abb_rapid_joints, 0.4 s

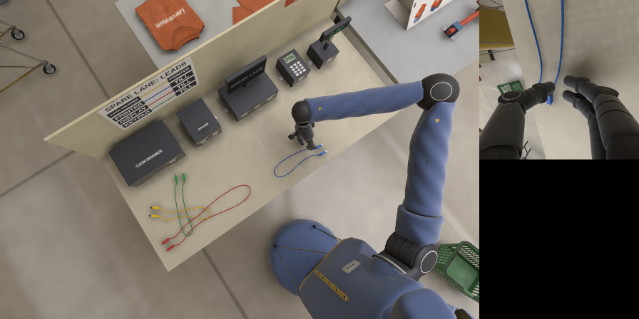R joints 122 44 -135 109 -79 35 159, 611 -368 45, -42 -1 -91, 87 -29 -40, 13, tips 0 -19 176, 15 17 178, -15 17 178. Torso joints 568. Base. Camera 633 99 1339, 12 -12 -99, -69 -72 1
MoveAbsJ [122.1,44.2,-135.0,108.5,-78.6,34.5,158.8], vmax, fine, tool0;
g_MoveTo 13.5;
Set_thumb [0.0,-18.8,176.5];
Set_index [15.2,17.2,178.0];
Set_middle [-15.2,17.2,178.0];
Set_torso [567.7];
Set_base [0.0,0.0,0.0];

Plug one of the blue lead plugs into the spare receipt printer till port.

MoveAbsJ [122.1,44.2,-135.3,108.8,-78.2,33.9,159.3], vmax, fine, tool0;
g_MoveTo 13.8;
Set_index [15.2,17.9,177.8];
Set_middle [-15.2,17.9,177.8];
Set_base [0.0,0.1,0.0];
